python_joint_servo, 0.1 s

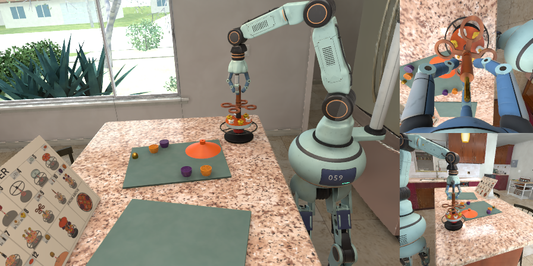R joints 119 14 101 5 68 -170, -215 -398 1167, -1 0 -100, 67 74 -1, 32, tips 0 -24 146, 21 12 146, -20 12 146. Torso joints 302. Base. Camera 1160 -528 1590, -91 -4 -42, -2 100 -6
arm.servo_j([2.084, 0.239, 1.760, 0.091, 1.188, -2.959])
arm.gripper.move(0.032)
arm.move_thumb(0.000, -0.024, 0.146)
arm.move_index(0.021, 0.012, 0.146)
arm.move_middle(-0.020, 0.012, 0.146)
torso.move(0.302)
base.move(0.000, 0.000, 0.000)

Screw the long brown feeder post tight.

arm.servo_j([2.084, 0.239, 1.760, 0.091, 1.188, -2.951])
arm.gripper.move(0.025)
arm.move_thumb(0.000, -0.020, 0.146)
arm.move_index(0.018, 0.010, 0.146)
arm.move_middle(-0.017, 0.010, 0.146)
